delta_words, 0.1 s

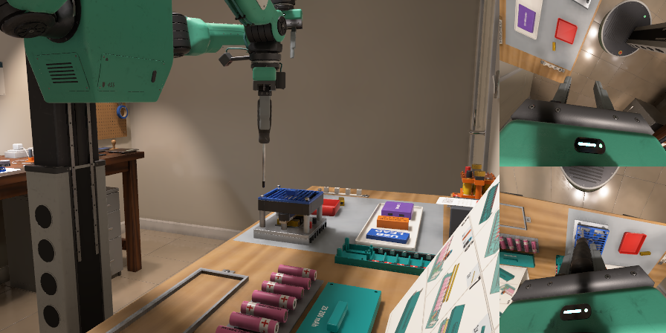R 34 51 962, -1 100 1, 8 -1 100, 29. L 96 -132 1276, -1 100 -1, -98 0 17, 45. Base. Camera 309, 0 15 99, 100 1 0

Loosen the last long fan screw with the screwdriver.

R left 4 up 1 near 8 tipnear 1 cw 20 close 29 L right 0 B500500500
